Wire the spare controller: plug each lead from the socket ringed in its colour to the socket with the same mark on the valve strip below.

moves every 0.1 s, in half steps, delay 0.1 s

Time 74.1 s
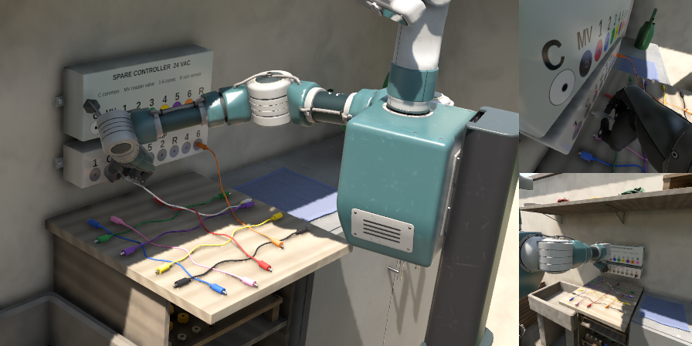C523 R436694684465588531567500575002t517535606i518558608m507546562r490544555l478543550e516634661

hold
hold
R500498498500502498500t502510495r500499501l501500500
R496498499495512493500
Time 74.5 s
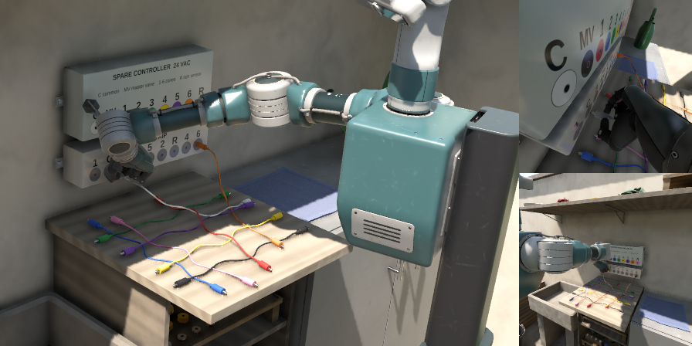C523 R436695684465588531567500575001t517535606i520558608m507545563r490544555l477542551e516634661

R492498500489520487500
R492498500490516492500
R496496501
R498496502503500503500t502511494i501490494
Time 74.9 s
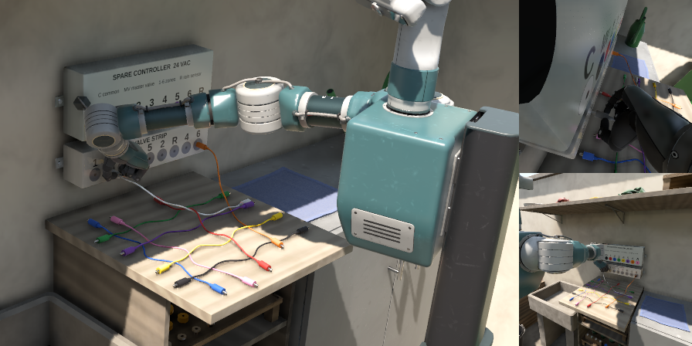C523 R435695685474592529574499567001t518535606i520558608m507545563r490543556l478542551e510635653

R498496502508500508500t502510495i501491495
R498500502512500511500t502512494i501489494
R498498502512500511500t503514492i502487492
R497498503510500508500t503516491i503485491
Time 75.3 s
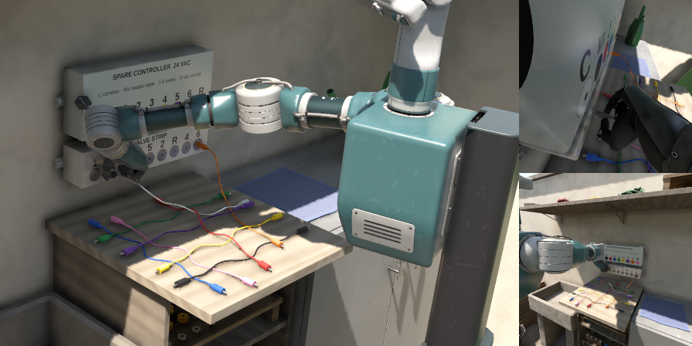C523 R434695685471590533574500567001t517535606i519558608m507545563r490543556l478542551e511635653

R497496505507500506500t504518489i504484489
R497496503t504520488i504482488
Rt505521487i505481487
Ri504481487
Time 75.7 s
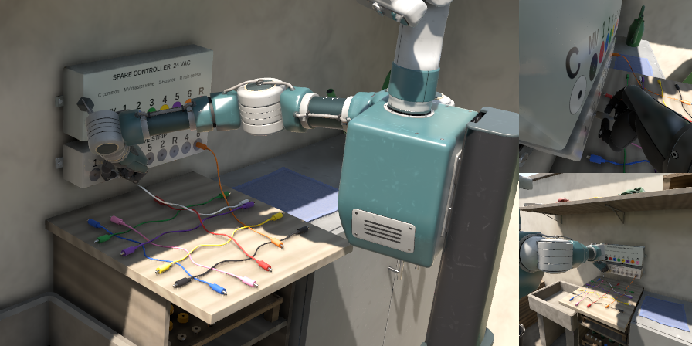C523 R434695686467587537574500567000t516536606i518558608m507545563r490543556l478542551e511636654

hold
hold
R495496503t505521486i504480486
R493498505
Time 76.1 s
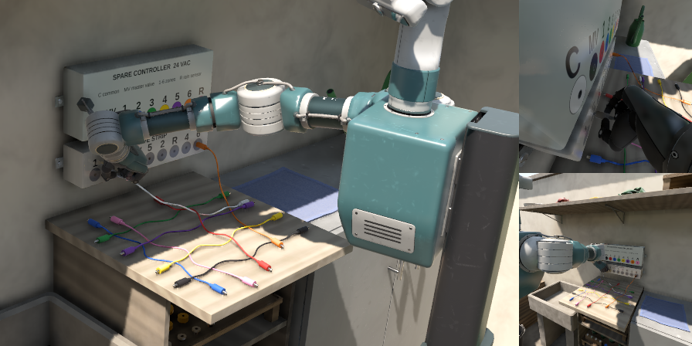C523 R434695686467587537574500567000t516536606i519558608m507545563r490543556l478542551e511636654

R492496506
R492496508
R490496510
R488496510
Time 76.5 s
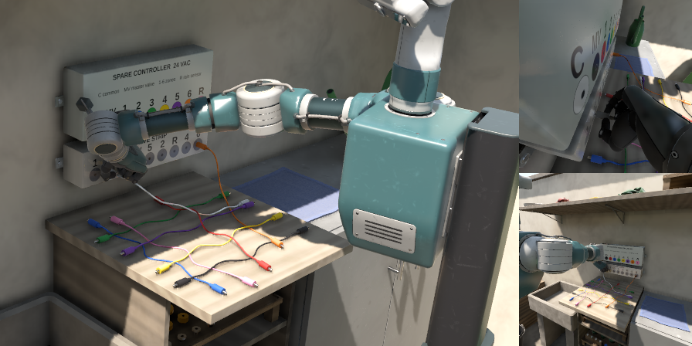C523 R433695686467587537575500567000t516536606i519558608m507545563r490543556l478542551e510636653

R490496508
R490496508
hold
hold
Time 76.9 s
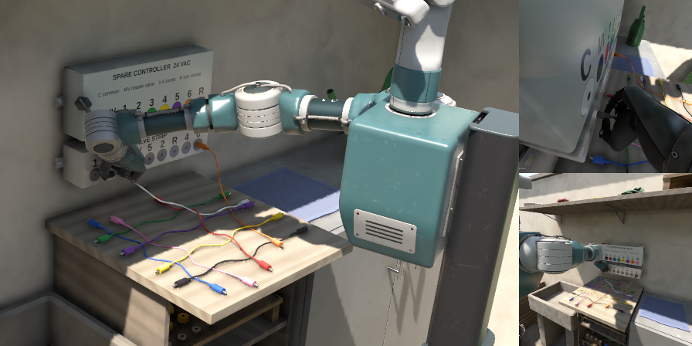C523 R433695687467587537575500567000t515537605i519558608m507545563r490543556l478542551e509637651

R492498506t504516491i503484490
R495498505t501506497i501494497
Rt500499500i500500501
R495498503t501498500i500501500
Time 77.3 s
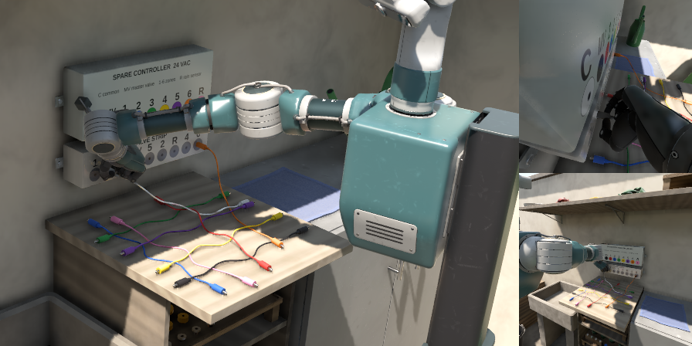C523 R432695687467587537575500567000t514537605i519559608m507545563r490543556l478542551e509637651

R500498498t501498500i500501500
R508496492t501497501i500502499
R516490485t500496501i500503500
R521482480500498498500t500497500i500503500
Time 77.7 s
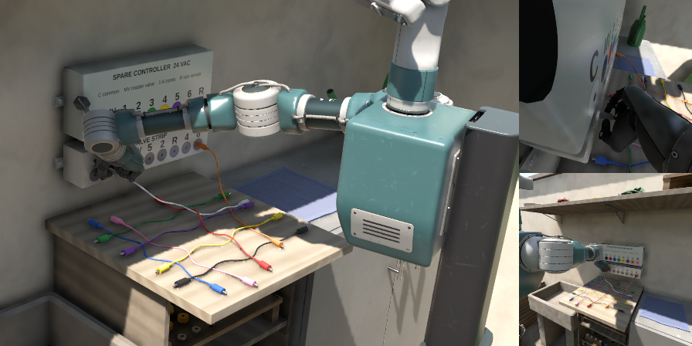C523 R432695688467587537574500567004t515534605i518561608m507545563r490543556l478542551e510636652

R525474471500490498500t501498500m500499503r500499502l500499502e520476537
R527472463500480500500t501498500i499502500m500499507r500499504l500499503
R529482455498462500500t502498501m500499508r500497505l501498506
R526498450498446498500m500500506r500498506l500499504
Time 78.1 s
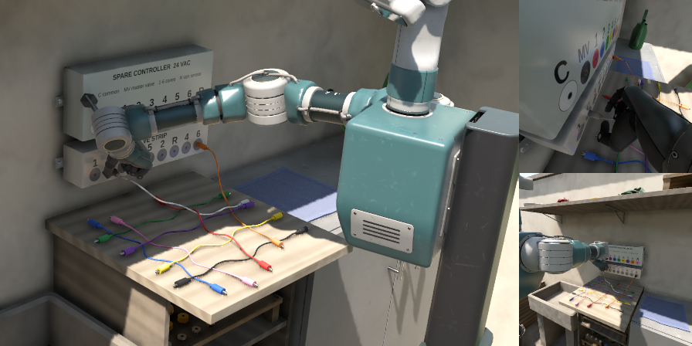C523 R436690682464587535569499572009t515530606i518564608m507544566r490542558l478541552e515632661

R524516448498434498500m500500504r500500504l500500503
R522528448498430498500t501500500m500500503r500501503l500500502e558492554
R522536450498428500500r500500502e555496547
R521538451498428500500r500500502e556498543
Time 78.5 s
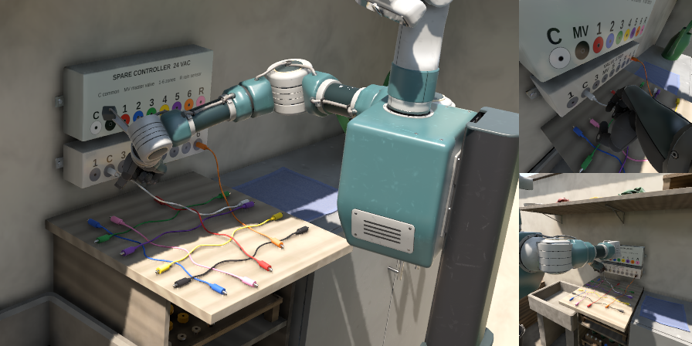C523 R441692671454587516530499595011t517529606i517565608m507543573r490541564l478540557e527629674

R521540451498428498500l501500501
R519538453498428498500r500500501
R518536457498428500500e553506530
R517536461500430500500l500499501e546502525
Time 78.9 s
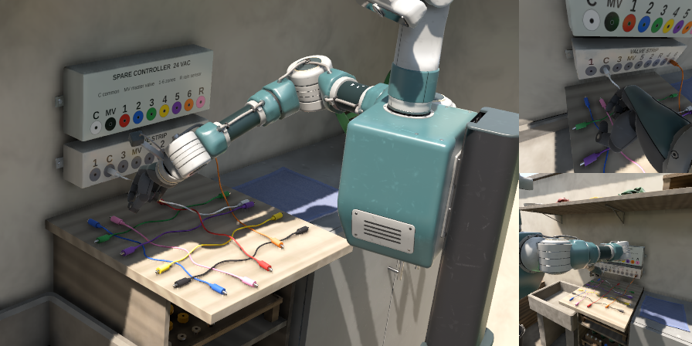C523 R444701661453588490478499597011t517529606i517565608m507543574r490541566l479540559e539630682

R514534464500432500500e537502519
R514536466498434500500e531500515
R510534476498448500500e519504508
R507532485500466502500e504510501
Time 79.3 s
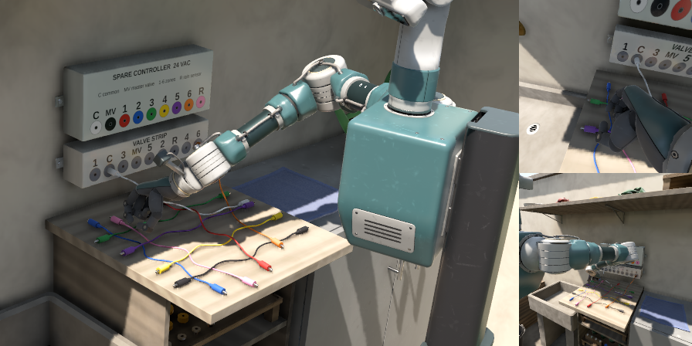C523 R448709652465588468433500574011t517529606i517565608m507543574r490540566l479539560e547630686

R504526493500484500500
R501516496500494500500
R498506498
hold
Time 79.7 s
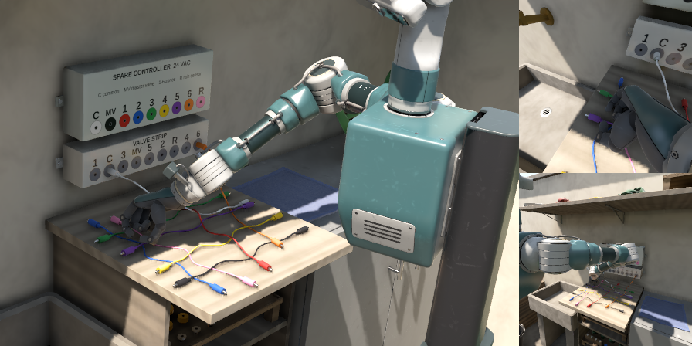C523 R449714650470588463421500562011t517529606i517565608m507543574r490540566l479539560e547631687

hold
R497502493
R492508488
R489514483500502498500
